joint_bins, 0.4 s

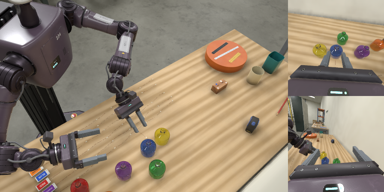R joints -7 42 48 120 -66 14 -133, 494 -348 286, 81 58 -7, 58 -77 26, 110. L joints 78 10 -78 91 -56 -45 -63, 573 -153 128, 66 -39 -64, -51 -86 0, 36. Torso joints 682. Camera 734 -666 1023, -17 59 -79, 95 31 2

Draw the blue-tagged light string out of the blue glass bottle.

128 128 128 128 128 128 128 255 127 126 124 121 137 130 122 73 128
